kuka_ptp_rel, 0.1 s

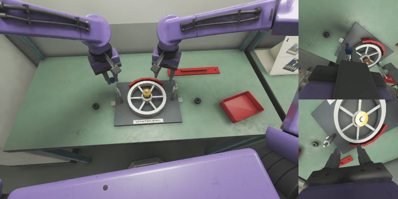R joints 131 30 47 107 -38 -76 104, 473 -130 131, 0 0 -100, 44 90 0, 52. L joints 145 5 31 101 -10 -61 74, 480 83 144, -1 -1 -100, 29 -96 0, 20. Torso joints 719. Base. Head -9 61. Camera 115 -10 597, 48 -8 -87, -16 -99 0

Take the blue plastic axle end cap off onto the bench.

R: PTP_REL {A1 1.15, A2 -3.20, A3 0.02, A4 0.38, A5 1.55, A6 1.87, A7 7.84}
L: PTP_REL {A1 -2.25, A2 1.39, A3 -2.07, A4 -0.42, A5 -2.26, A6 2.22, A7 -2.23}
L: GRIP(0.0)
